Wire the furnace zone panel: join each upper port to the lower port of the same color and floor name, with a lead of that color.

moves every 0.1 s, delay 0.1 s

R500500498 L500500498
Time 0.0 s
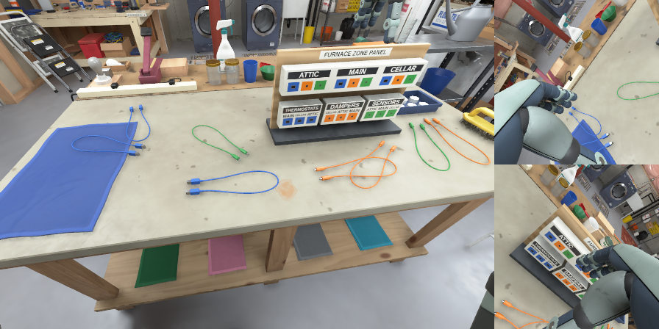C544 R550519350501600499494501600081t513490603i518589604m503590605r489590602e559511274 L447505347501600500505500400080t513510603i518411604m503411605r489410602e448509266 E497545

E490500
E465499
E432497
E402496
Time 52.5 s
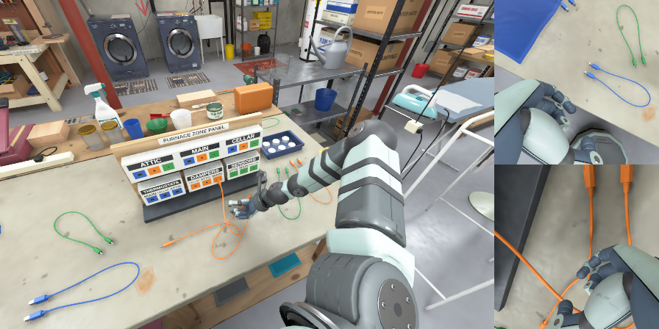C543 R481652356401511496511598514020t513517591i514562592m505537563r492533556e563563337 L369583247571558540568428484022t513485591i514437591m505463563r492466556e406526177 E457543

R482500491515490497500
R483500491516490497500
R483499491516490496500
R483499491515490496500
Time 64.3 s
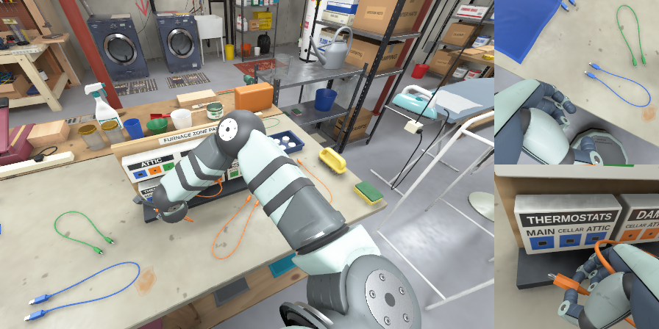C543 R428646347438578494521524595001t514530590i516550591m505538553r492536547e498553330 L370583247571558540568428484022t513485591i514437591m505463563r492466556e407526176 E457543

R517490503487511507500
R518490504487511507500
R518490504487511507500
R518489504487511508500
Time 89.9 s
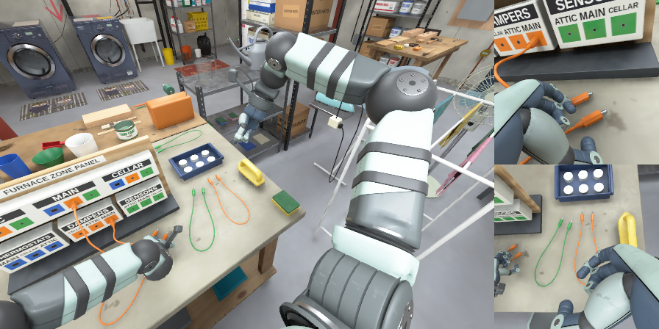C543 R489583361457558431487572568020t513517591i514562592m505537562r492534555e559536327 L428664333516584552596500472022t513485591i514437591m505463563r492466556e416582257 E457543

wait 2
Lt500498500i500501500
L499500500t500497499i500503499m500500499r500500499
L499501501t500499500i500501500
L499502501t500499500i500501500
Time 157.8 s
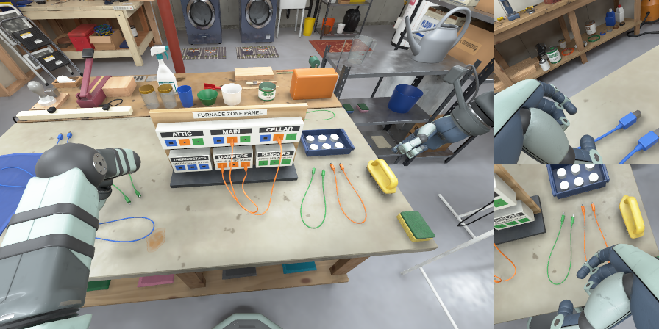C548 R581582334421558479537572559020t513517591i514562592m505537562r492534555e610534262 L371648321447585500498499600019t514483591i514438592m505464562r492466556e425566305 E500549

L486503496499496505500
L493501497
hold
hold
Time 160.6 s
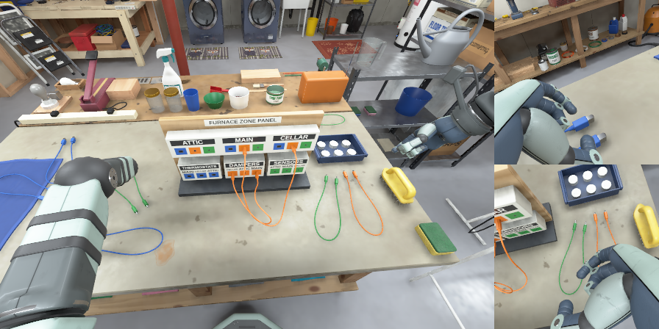C548 R582582334421558479537572559020t513517591i514562592m505537562r492534555e611534261 L366649319442582496493500600019t514483591i514438592m505464562r492466556e426575305 E500549

E519500
L499501500 E549500
E580500
E600500
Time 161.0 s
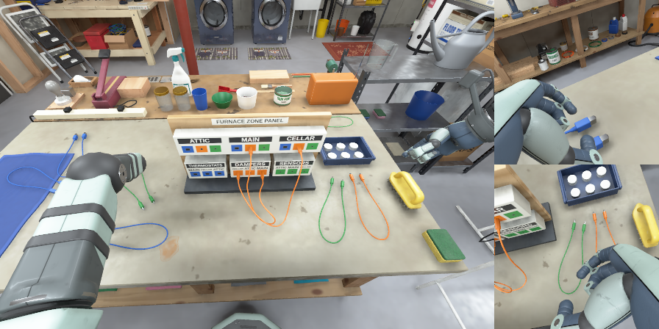C548 R589582328420558485541572556020t513517591i514562592m505537562r492534555e612534253 L373649329442582501500500600019t514483591i514438592m505464562r492466556e431575311 E504549

E600500
E579500
hold
hold
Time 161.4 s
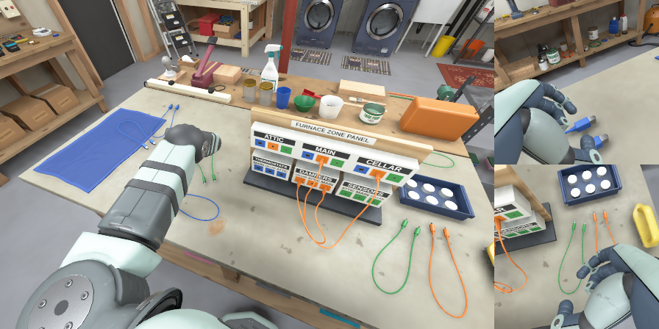C548 R620582284421558518560572534020t513517591i514562592m505537562r492534555e611534207 L423649372447582524540500591019t514483591i514438592m505464562r492466556e469575332 E528549

hold
hold
hold
hold
hold
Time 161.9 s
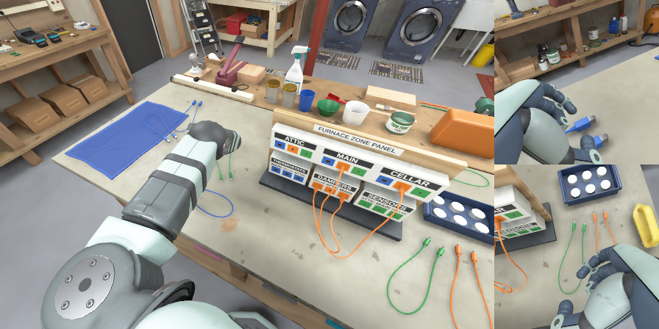C548 R624582275422558524563572530020t513517591i514562592m505537562r492534555e609534199 L433649377449582527547500588019t514483591i514438592m505464562r492466556e476575334 E532549

L499504498
L500509498
L500515498
L500519498
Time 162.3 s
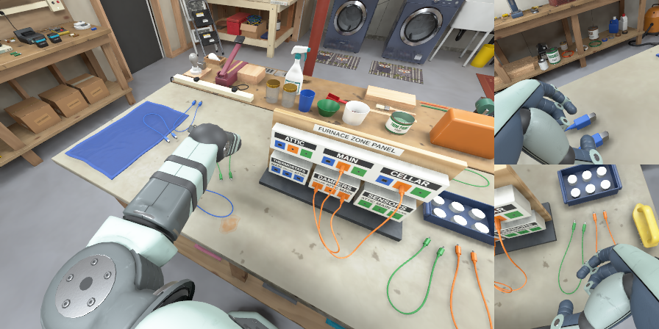C548 R624582275422558524563572530020t513517591i514562592m505537562r492534555e609534199 L433652377449582527547500588019t514483591i514438592m505464562r492466556e476577334 E532549

L500520498
L500518498
L500513498
L499508499
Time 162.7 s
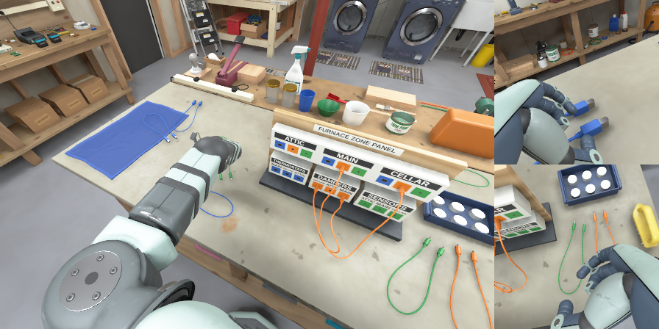C548 R624582275422558524563572530020t513517591i514562592m505537562r492534555e609534198 L434660377449582527547500588019t514483591i514438592m505464562r492466556e477585333 E532549

L499503499
hold
hold
hold
hold
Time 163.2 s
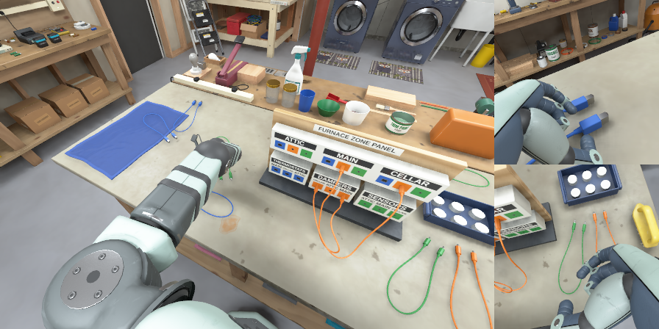C548 R624582275422558524563572530020t513517591i514562592m505537562r492534555e609534198 L434662377449582527547500588019t514483591i514438592m505464562r492466556e477588332 E532549

hold
L498500498
hold
L498499499
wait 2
Lt500498500i500502500
L499500498t500499500i500501500
L498501497499499499500t500495499i500504499m500500499r500500499
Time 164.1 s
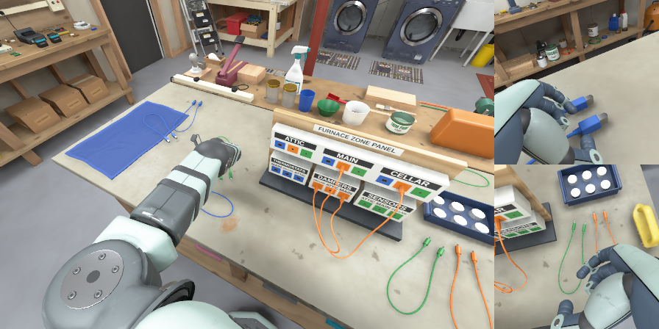C548 R624582275422558524563572530020t513517591i514562592m505537562r492534555e609534199 L434662377449582527547500588019t514483591i514439592m505464562r492466556e477588332 E532549

L497503497t500498500i500502500m500499500r500500499
L497504497t500498499i500503499
L496504497t501495498i501506498m500500498r500500498
L496504497t501500500i500500501m500501500r500500501
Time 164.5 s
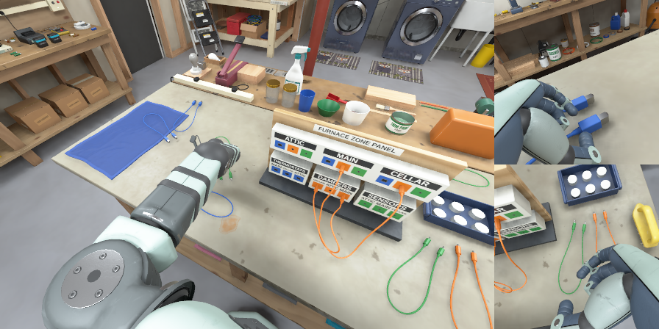C548 R624582275422558524563572530020t513517591i514562592m505537562r492534555e609534199 L433663376449582526546500589014t514480590i514442591m505463562r492466555e476589332 E532549

L497504497500499500500t500499500i500502500r500500501
L497503497t500502501i500497501m500500501
L497503498
L497504498
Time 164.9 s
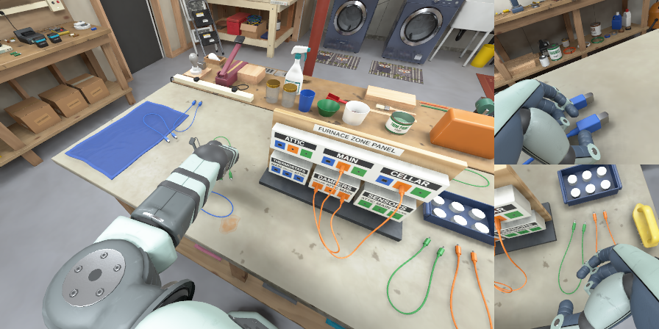C548 R624582275422558524563572530020t513517591i514562592m505537562r492534555e609534199 L432665376449582526545500589011t514478590i514444591m505464562r492466555e475591332 E532549

L498504498
L499504498
L499505498i499500500
L499506498
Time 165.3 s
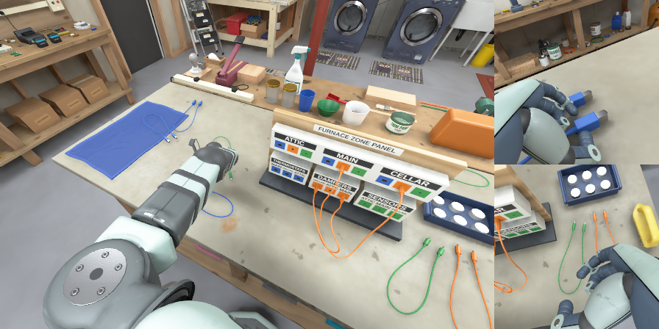C548 R624582275422558524563572530020t513517591i514562592m505537562r492534555e609534199 L431667376449582526545500589013t514479590i515442591m505464562r492466555e475593332 E532549

L499504499
L499502499
hold
hold
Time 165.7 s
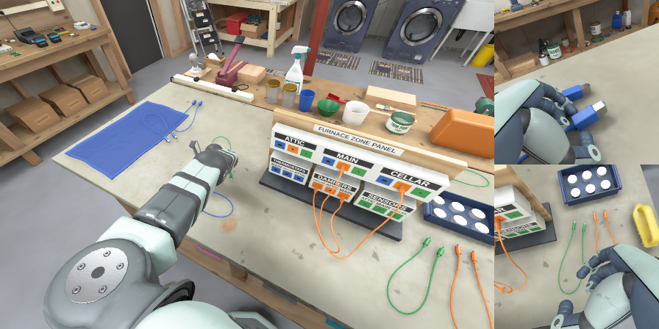C548 R624582275422558524563572530020t513517591i514562592m505537562r492534555e609534198 L431669375449582525545500589013t514479590i514442591m505464562r492466555e475595331 E532549

Lt500499500i500501500
Lt500495500i500505500
hold
Li500505500
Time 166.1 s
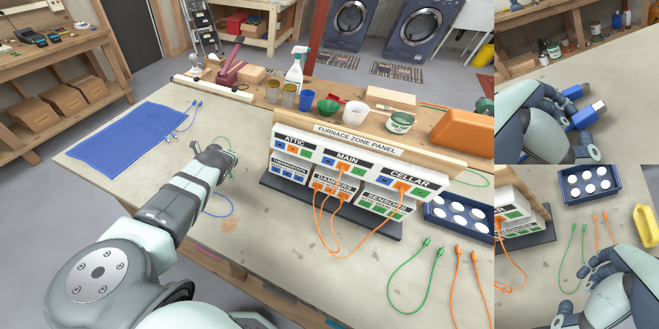C548 R624582275422558524563572530020t513517591i514562592m505537562r492534555e609534199 L431669375449582526545500589011t514478590i514443591m505464562r492466555e475595331 E532549

Li501505500
Lt500499500i501505500
Lt500498500i501505500
Lt500498500i500501500
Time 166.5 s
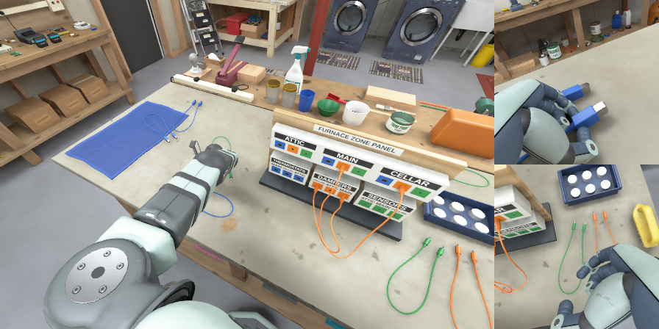C548 R624582275422558524563572530020t513517591i514562592m505537562r492534555e609534199 L431669375449582526545500589005t514474590i515449592m505464562r492466555e475595331 E532549

Lt500499500i500502499
Lt501495498i501506497m500500498r500500498
Lt501491496i502510495m500500497
Lt501492496r500500497
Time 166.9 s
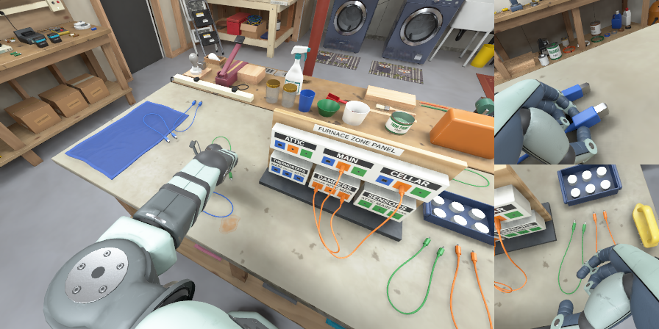C548 R624582275422558524563572530020t513517591i514562592m505537562r492534555e609534199 L431669375449582526545500589003t515473590i515451592m505464561r492466555e475595331 E532549

Lt501494497i501507496m500500497
Lr500500498
Lt500496499i500505498m500500497r500500498
Lr500500498
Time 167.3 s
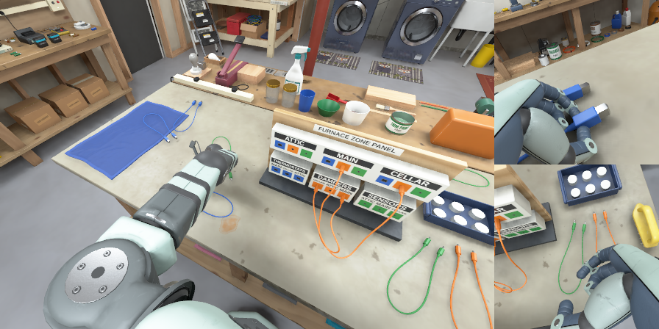C548 R624582275422558524563572530020t513517591i514562592m505537562r492534555e609534199 L431669375449582526545500589003t515473590i516452592m505464558r492466552e475595331 E532549

L499500498t500496498m500500497r500500498
Lr500499498
hold
Lm500499499r500499499
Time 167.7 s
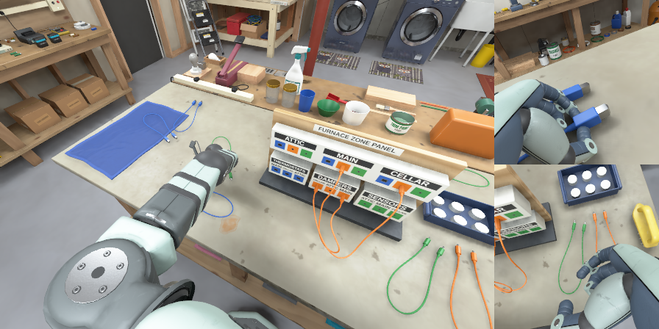C548 R624582275422558524563572530020t513517591i514562592m505537562r492534555e609534199 L431669375449582526545500589003t515473590i516452592m505464555r492466549e475595331 E532549

hold
L499497499
L499495499t500494498i500506497r500499499
L498493498t500495499i500505498
L498493498
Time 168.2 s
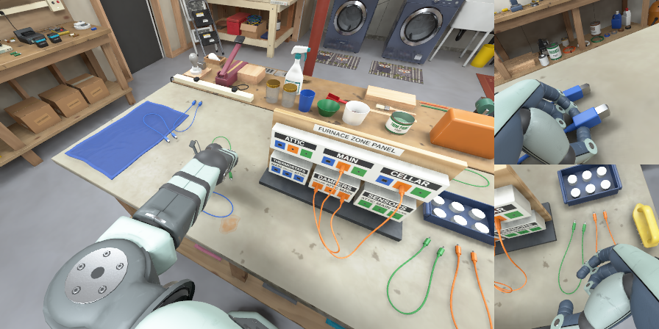C548 R624582275422558524563572530020t513517591i514562592m505537562r492534555e609534199 L432668375449582526545500589003t515473590i516452592m505463553r492465548e475594331 E532549

L499493498i501505497
L499493499
L499493499
L499494498
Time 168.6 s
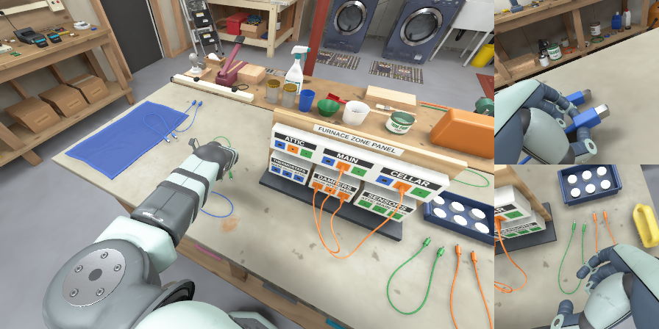C548 R624582275422558524563572530020t513517591i514562592m505537562r492534555e609534199 L431666375449582526545500589003t514473591i515452592m505463553r492464548e475591332 E532549

L499494498
L499493498
L499494498
L499494499
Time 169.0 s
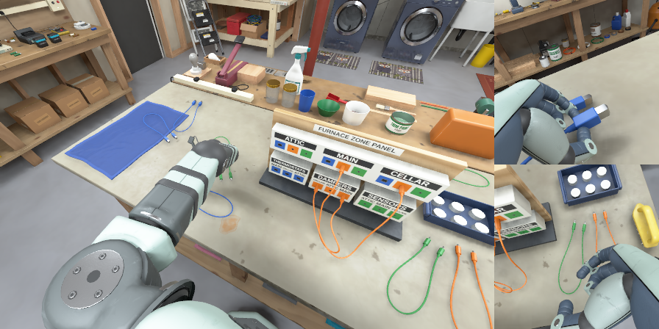C548 R624582275422558524563572530020t513517591i514562592m505537562r492534555e609534198 L431663375449582526545500589003t514473591i515452592m505463553r492464548e475588333 E532549

hold
hold
hold
L498493498t501493497i501507496
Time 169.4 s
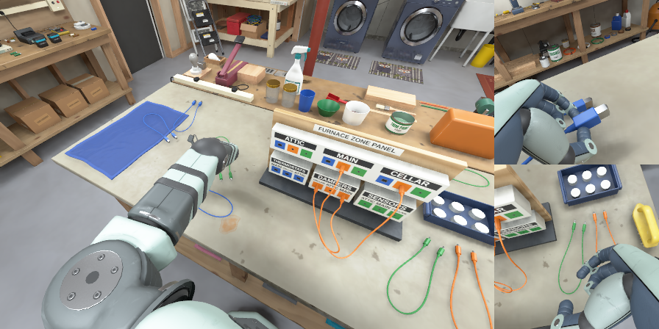C548 R624582275422558524563572530020t513517591i514562592m505537562r492534555e609534199 L431662375449582526545500589003t514473591i515452592m505463553r492464548e475587333 E532549

L498485498t501492496i502508495
L498475497501501499500t501491496i502509495r500500499
L497467496503503497500m500500499
L496461494506505495500
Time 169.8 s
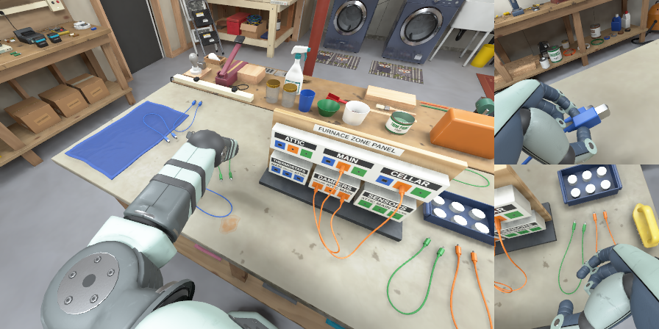C548 R624582275422558524563572530020t513517591i514562592m505537562r492534555e609534198 L431656375450582526546500589003t514473590i516452592m505463553r492464547e474579334 E532549

L494458492508508493500
L494458491509510492500
L494460490510511491500
L494461490511511490500
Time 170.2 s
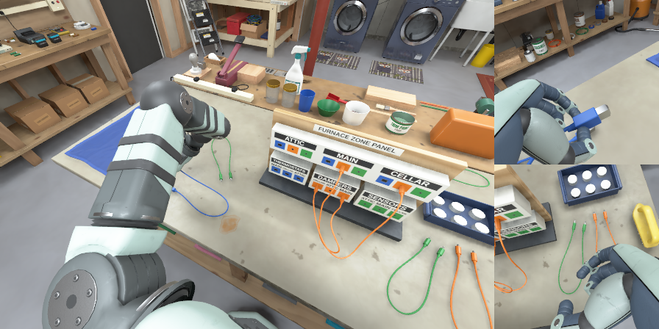C548 R624582275422558524563572530020t513517591i514562592m505537562r492534555e609534198 L430638373462583541555485582003t514473590i516452592m505463553r492464547e458550332 E532549

L494462491511511490500
L494462491511511490500
L493462491511511490500
L494460491512511491500e459474458
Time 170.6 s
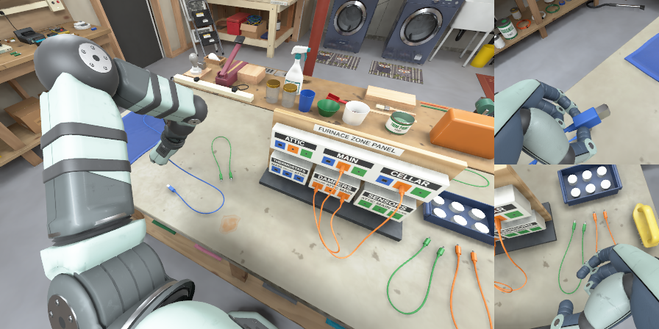C548 R624582275422558524563572530020t513517591i514562592m505537562r492534555e609534199 L429621370483578560564462567003t514473590i516452592m505463553r492464547e437530319 E532549

L495462493512510492500e480468454
L496470495509507494500e524457458
L498478496506504496500e548459467
L501481497505503497500e542472475
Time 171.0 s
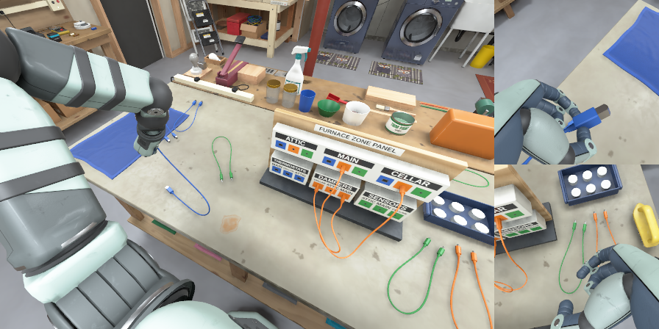C548 R624581275422558524563572530020t513517591i514562592m505537562r492534555e610534199 L428606368501568574567445549003t514473590i516452592m505463553r492464547e432515300 E532549

L501483498505504496500e533482479
L498484498505504496500e529487482
L496478498507504496500e533488480
L496465498510507494500e541488474
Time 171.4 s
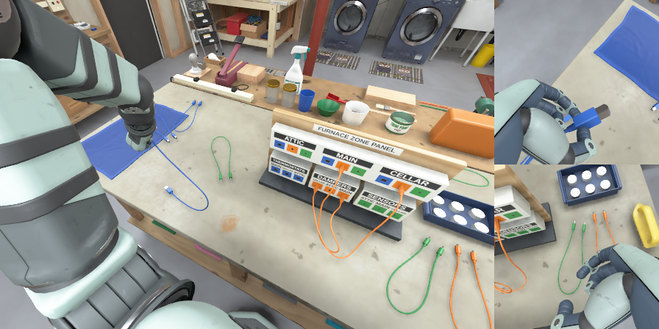C548 R624582275422558524562572530020t513517591i514562592m505537562r492534555e609534199 L427598367508561578567438541003t514473590i516452592m505463553r492464547e446505290 E532549

L498454498514509492500e541491472
L500450497515509492500e531495475
L500450498515509492500e522498480
L499451499515510492500e513499487
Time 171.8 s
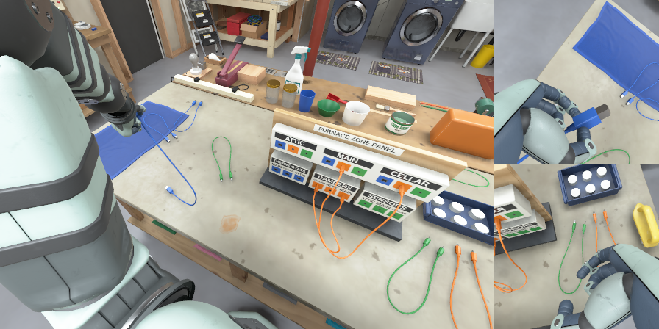C548 R624582275422558524563572530020t513517591i514562592m505537562r492534555e609534199 L427579367523544587564426521003t514473590i516452592m505463553r492464547e463501279 E532549

L498451500515510493500t502491496e507499491
L498452501515509494500t502489495i501511494e503499494
L500451503515508496500t502491496i501509495e502500498
L502449505515507498500e504501502
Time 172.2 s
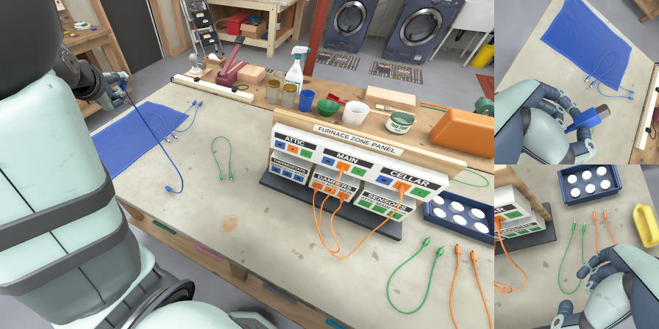C548 R624582276422558524563572530020t513517591i514562592m505537562r492534555e609534199 L427557367538521590558419495003t515473590i517452592m505463553r492464547e468501274 E532549

L504449506515507499500e506502507
L505448508515506500500e506503511
L506451509514506501500e506504512
L507457508512506501500e504504513
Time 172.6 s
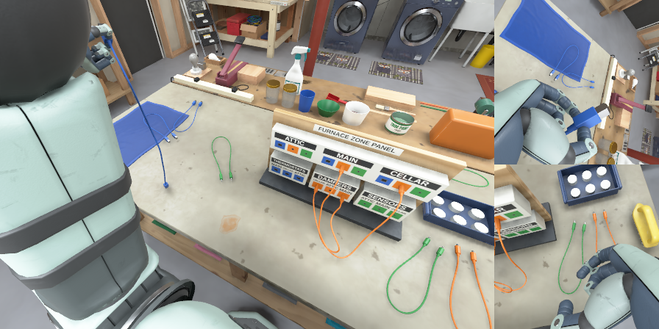C548 R624582276422558524563572530020t513517591i514562592m505537562r492534555e609534200 L429533370547501588555422471003t515473591i516452592m505463553r492464547e470502276 E532549

L509467507510506501500t501490495i501510494e502503510
L512477506507506500500t502488494i502512493e500501505
L515486505504506500500t502486493i503513492
L517494504502506500500t502485492i503514490
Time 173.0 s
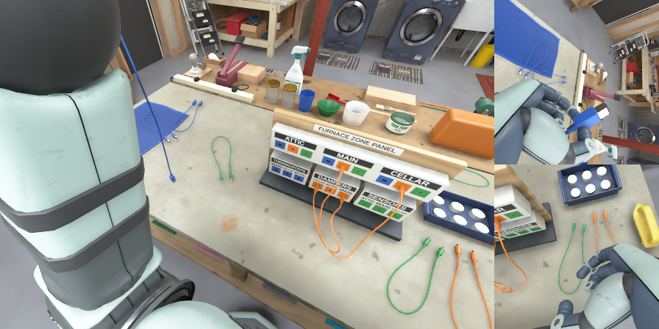C548 R624582275422558524563572530020t513517591i514562592m505537562r492534555e609534199 L434518373555489583553428455003t515473591i515452592m505463553r492464547e471503279 E532549

L520498503501507500500t501488494i502511493m500499500
L524500503500508500500t501491496i502509495
L527500502500509500500
L531500502500511500500
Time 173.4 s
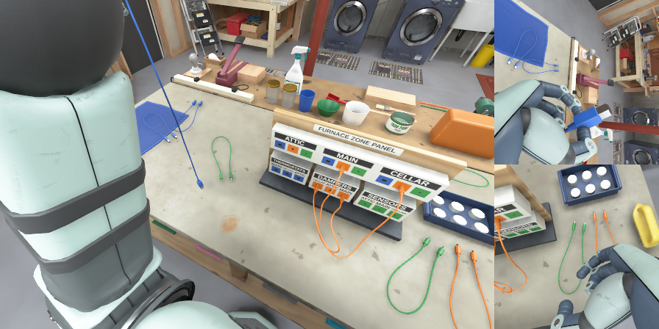C548 R624582276422558524563572530020t513517591i514562592m505537562r492534555e609534199 L443516375562488577549429449003t515473590i519452592m505462552r492464547e472503279 E532549

L534500502500512500500
L537500501500513500500
L540500499500515500500
L543500497500516499500e494498497
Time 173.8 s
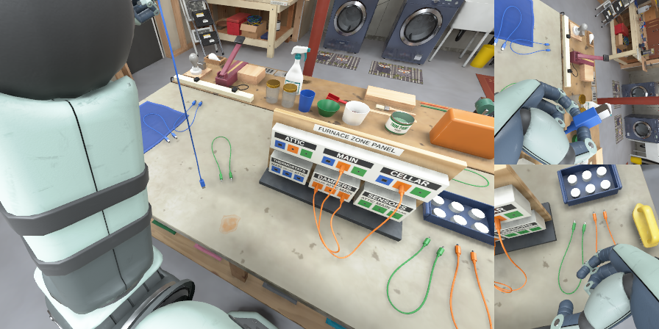C548 R624582275422558524563572530020t513517591i514562592m505537562r492534555e609534199 L460516376576488564538429441003t515473590i517452592m505462553r492464547e473503279 E532549

L543500495500517499500e492497496
L543500493500517500500e490497497
L541500491500517500500e492498499
L539500490500516500500e492499501
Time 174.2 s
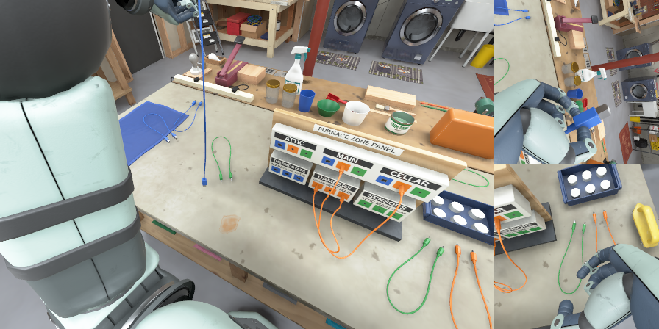C548 R624582275422558524563572530020t513517591i514562592m505537562r492534555e609534199 L481516373590488542522429433003t515473590i517452592m505462553r492464547e470502277 E532549

L535500489500515500500e491499502
L532500489500514500500e493500503
L528500488500513500500e493500504
L525500488499512500500e493500504
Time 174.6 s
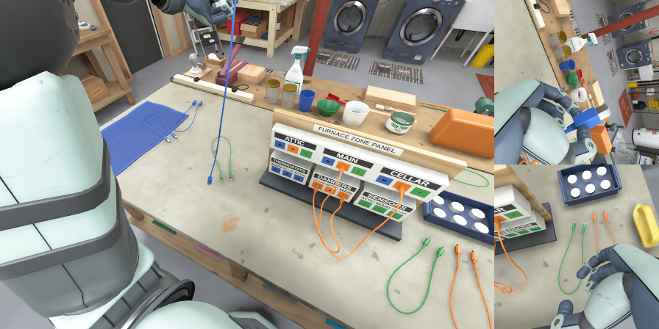C548 R624582275422558524563572530020t513517591i514562592m505537562r492534555e609534199 L498516368597488520506429430003t515473590i517452592m505462553r492464547e467502278 E532549

L521499489500510500500
L517500490500508500500
L514500490500507500500e497500503
L511500491500506500500
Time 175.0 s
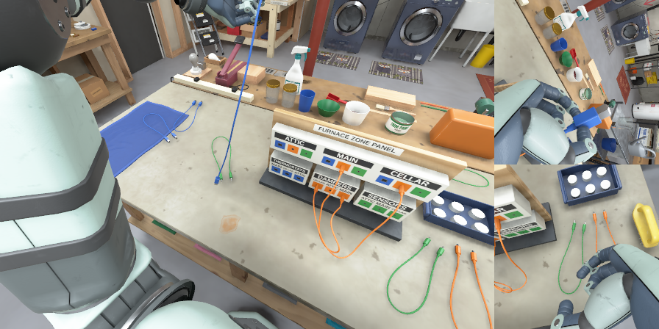C548 R624582275422558524563572530020t513517591i514562592m505537562r492534555e609534199 L508516363599488505495429430003t515473590i517452592m505462553r492464547e465502279 E532549

L507500492500505500500
L505500494500504500500
L503500496
hold
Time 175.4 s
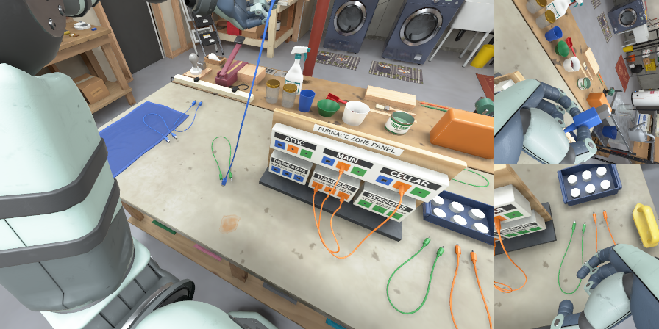C548 R624582275422558524563572530020t513517591i514562592m505537562r492534555e609534199 L513516360599488497489429430003t515473590i517452592m505462553r492464547e464502279 E532549

Lt502492497
hold
hold
hold
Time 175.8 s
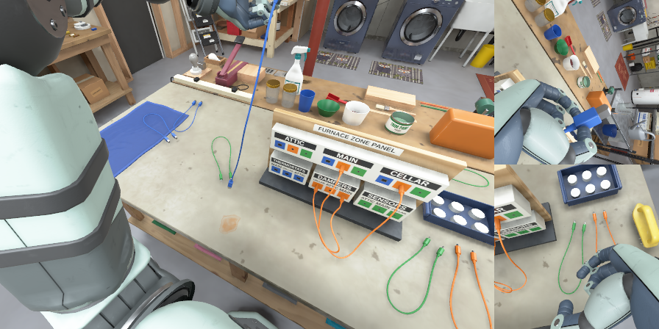C548 R624582275422558524563572530020t513517591i514562592m505537562r492534555e609534199 L513516359599488497489429430003t515473591i517452592m505462553r492464547e464502279 E532549

hold
L498499500
hold
L498500500
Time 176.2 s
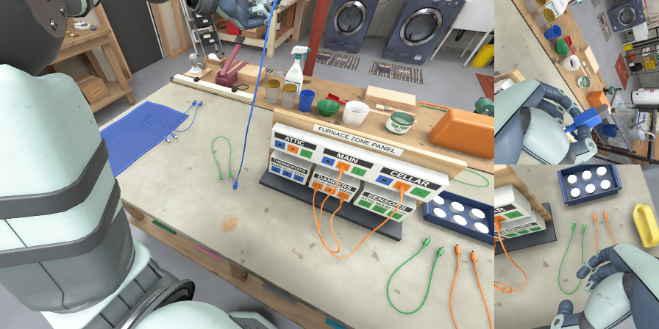C548 R624582275422558524563572530020t513517591i514562592m505537562r492534555e609534199 L513516360599488497489429430003t515473591i517452592m505462553r492464547e464502279 E532549

hold
hold
hold
hold
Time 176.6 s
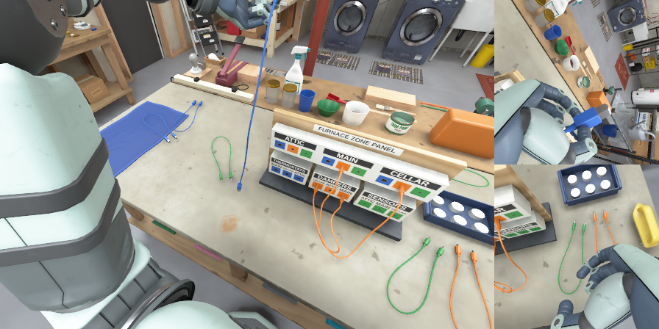C548 R624582275422558524563572530020t513517591i514562592m505537562r492534555e609534199 L513516360599488497489429430003t515473591i517452592m505462553r492464547e464502279 E532549

hold
hold
hold
hold
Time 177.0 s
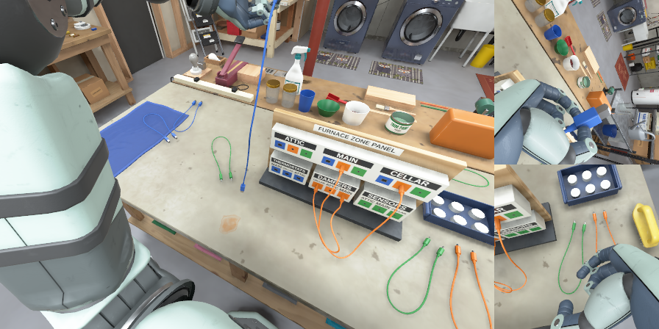C548 R624582275422558524563572530020t513517591i514562592m505537562r492534555e609534199 L513516360599488497489429430003t515473591i517452592m505462553r492464547e464502279 E532549

hold
hold
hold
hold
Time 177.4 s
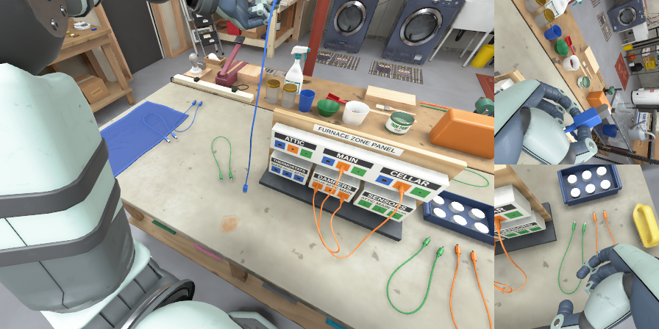C548 R624582275422558524563572530020t513517591i514562592m505537562r492534555e609534199 L513516360599488497489429430003t515473591i517452592m505462553r492464547e464502279 E532549

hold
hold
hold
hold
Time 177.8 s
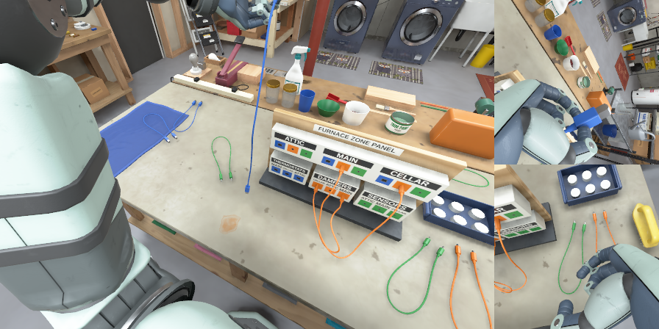C548 R624582275422558524563572530020t513517591i514562592m505537562r492534555e609534199 L513516360599488497489429430003t515473591i517452592m505462553r492464547e464502279 E532549

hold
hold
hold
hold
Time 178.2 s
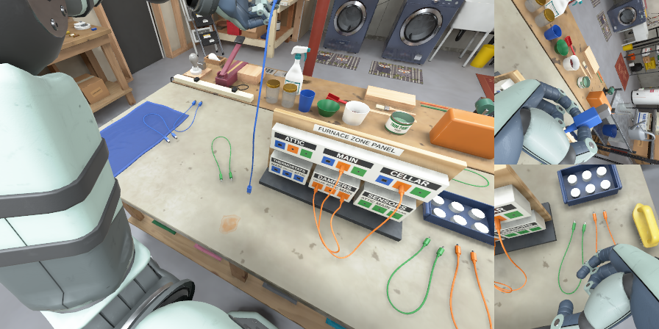C548 R624582275422558524563572530020t513517591i514562592m505537562r492534555e609534199 L513516360599488497489429430003t515473591i517452592m505462553r492464547e464502279 E532549

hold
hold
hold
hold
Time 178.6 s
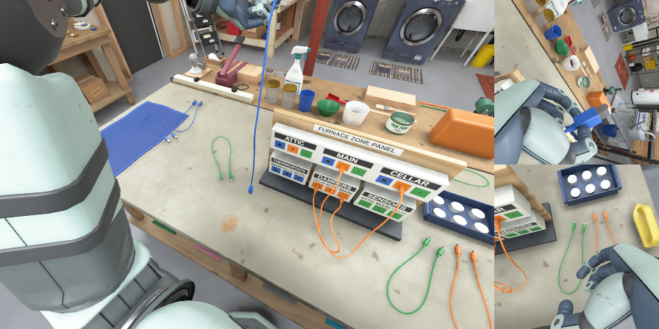C548 R624582275422558524563572530020t513517591i514562592m505537562r492534555e609534199 L513516360599488497489429430003t515473591i517452592m505462553r492464547e464502279 E532549

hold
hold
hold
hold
